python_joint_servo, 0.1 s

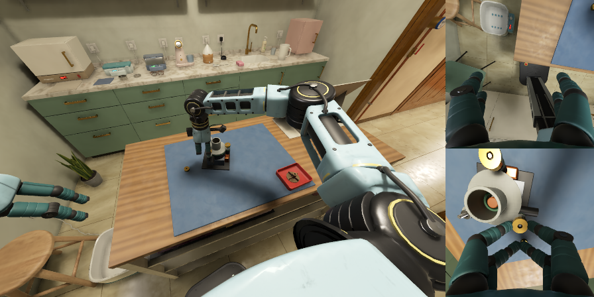R joints 97 36 -105 85 -83 80 70, 532 -170 117, 0 0 -100, -92 38 0, 18, tips 18 -17 130, 19 18 131, -19 6 127, -19 -6 127. L joints 131 62 -104 125 -62 98 -28, 352 213 296, 0 0 -100, 0 -100 0, 112, tips 19 66 131, 19 -66 131, -19 -66 131, -19 66 131. Torso joints 737. Base. Head -28 47. Camera 125 -38 578, 60 -33 -73, -47 -88 0
right.servo_j([1.695, 0.621, -1.828, 1.483, -1.454, 1.399, 1.230])
right.gripper.move(0.018)
right.move_thumb(0.018, -0.017, 0.130)
right.move_index(0.019, 0.018, 0.131)
right.move_middle(-0.019, 0.006, 0.127)
right.move_ring(-0.019, -0.006, 0.127)
left.servo_j([2.287, 1.090, -1.808, 2.183, -1.075, 1.715, -0.481])
left.gripper.move(0.112)
left.move_thumb(0.019, 0.066, 0.131)
left.move_index(0.019, -0.066, 0.131)
left.move_middle(-0.019, -0.066, 0.131)
left.move_ring(-0.019, 0.066, 0.131)
torso.move(0.737)
base.move(0.000, 0.000, 0.000)
head.move(-0.494, 0.812)

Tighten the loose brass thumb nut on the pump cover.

right.servo_j([1.697, 0.617, -1.830, 1.483, -1.458, 1.397, 1.306])
right.gripper.move(0.003)
right.move_thumb(0.019, -0.004, 0.126)
right.move_index(0.019, -0.003, 0.122)
right.move_middle(-0.019, -0.003, 0.122)
right.move_ring(-0.019, 0.003, 0.122)
left.servo_j([2.287, 1.092, -1.808, 2.184, -1.075, 1.715, -0.481])
head.move(-0.491, 0.812)
